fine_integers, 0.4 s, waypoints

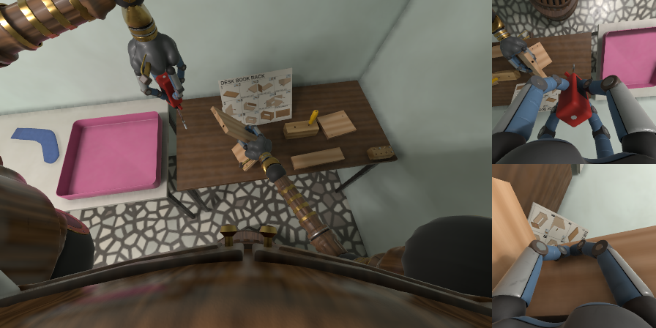R 668 14 236, 86 46 -21, 35 -25 91, 15, tips 0 -20 176, 13 -12 173, -2 15 174, -15 6 174. L 583 256 585, 1 2 -100, -76 65 0, 34, tips 0 26 179, 27 0 178, 0 -28 179, -28 -1 179. Base. Camera 98 4 1080, 42 1 -91, 2 -100 0
66766,1411,23556,14454,15968,16433,1527,0,-2033,17588,1291,-1220,17315,-151,1454,17418,-1537,615,17439,58345,25599,58547,-13069,28354,178,3442,0,2580,17879,2658,-30,17792,0,-2822,17858,-2760,-65,17857,0,0,0

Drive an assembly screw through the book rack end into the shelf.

65933,2994,27556,11316,18877,12923,62,-300,781,15578,-1829,1999,14717,837,-1944,14717,1989,-1907,14356,58289,25573,58649,-13093,28364,24,2042,-200,-887,15663,-1544,-23,14795,-109,2253,13969,2335,35,13858,34,-39,-1
